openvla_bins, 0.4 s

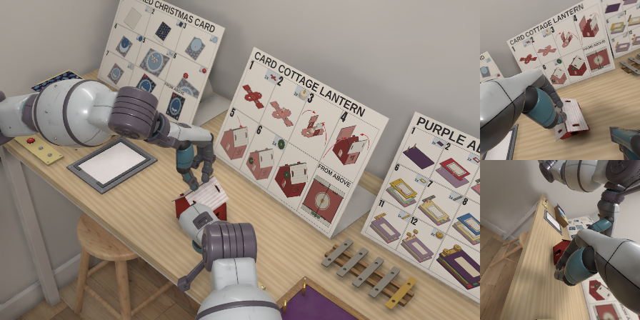R -68 177 1272, 13 46 88, -52 -72 46, 0, tips 21 47 153, 25 67 156, 9 54 87. L -91 42 1349, 11 82 55, -62 49 -61, 3, tips 21 -42 153, 24 -75 155, 9 -54 93. Base. Camera 1006, 0 -78 -63

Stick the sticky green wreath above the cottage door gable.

91 108 147 189 162 86 1 128 128 128 128 128 128 128 128 128 128 128 128 128 128 128 10 128 128 128 128 128 128 128 128 128 128 128 128
